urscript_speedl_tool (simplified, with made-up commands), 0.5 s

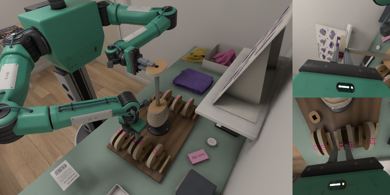R -99 643 433, 0 100 0, 82 0 -58, 24. L -6 377 575, 81 1 -58, -1 100 1, 15. Base. Camera 776, -5 69 73, 100 7 0

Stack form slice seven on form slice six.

right: speedl(in_tool([-0.002, -0.002, 0.028, 0.00, 0.00, 0.00]), a=5)
right: rq_move(200)
left: speedl(in_tool([0.001, 0.022, 0.001, 0.01, 0.00, 0.00]), a=5)
left: rq_move(237)
set_base([0.000, 0.000, 0.000])
